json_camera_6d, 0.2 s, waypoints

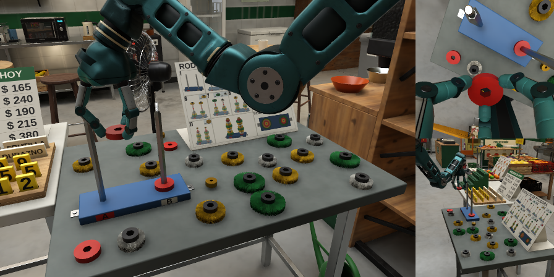R -175 -21 570, 2 91 42, 95 -15 28, 43, tips 0 -29 152, 26 15 152, -27 15 152. Base. Camera 452, -2 -91 -42
{"arm": {"position": [-0.175, -0.021, 0.570], "rotation": [-0.315, -0.394, 0.863, 0.949, -0.149, 0.279], "gripper": 0.043, "thumb": [0.000, -0.029, 0.152], "index": [0.026, 0.015, 0.152], "middle": [-0.027, 0.015, 0.152]}, "base": [0.000, 0.000, 0.000]}

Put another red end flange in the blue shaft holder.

{"arm": {"position": [-0.203, -0.050, 0.571], "rotation": [-0.159, -0.421, 0.893, 0.987, -0.082, 0.137], "gripper": 0.028, "thumb": [0.000, -0.011, 0.146], "index": [0.006, 0.004, 0.143], "middle": [-0.005, 0.003, 0.143]}, "base": [0.000, 0.000, 0.000]}
